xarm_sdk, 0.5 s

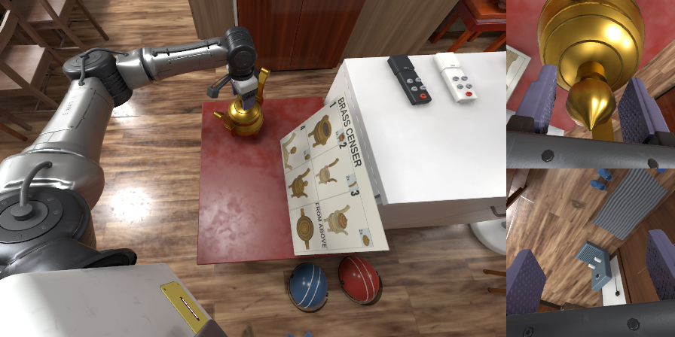R 305 -457 468, 0 0 -100, 0 -100 0, 94. L 520 387 194, 0 -1 -100, 30 95 0, 58. Base. Head 44 68. Camera 201 39 742, 27 26 -93, 69 -72 0
right.set_servo_cartesian([305.2, -456.6, 468.2, 180.0, 0.0, 0.0])
right.set_gripper_position(850)
left.set_servo_cartesian([520.4, 386.5, 193.6, -179.8, 0.2, 162.6])
left.set_gripper_position(527)
base.move(0.0, 0.0, 0.0)
head.move(43.6, 67.7)

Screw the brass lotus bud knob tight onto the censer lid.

right.set_servo_cartesian([305.4, -456.6, 467.9, 180.0, 0.0, 0.0])
left.set_servo_cartesian([520.6, 385.5, 235.1, -179.8, 0.2, 162.5])
